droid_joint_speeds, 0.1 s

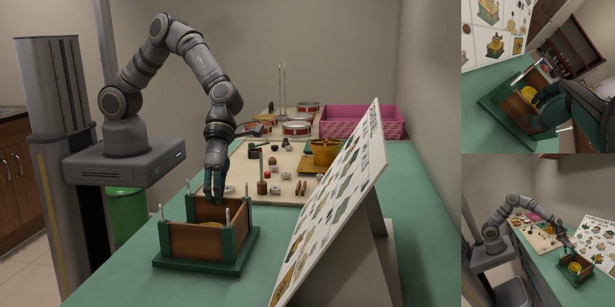R joints 2 40 -35 92 -28 37 84, 459 -334 887, -2 -10 -100, -1 -100 10, 22, tips 12 22 105, 20 57 105, 6 57 105. Torso joints 508. Base. Camera 707 -1046 1203, -28 92 -29, 96 27 -6

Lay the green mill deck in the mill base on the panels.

[0.01, -0.06, 0.00, -0.03, 0.01, 0.07, -0.07, 0.73, 0.000, 0.000, 0.000, 0.000, 0.000, 0.000, 0.000, 0.000, 0.000, 0.000, 0.000, 0.000, 0.00]
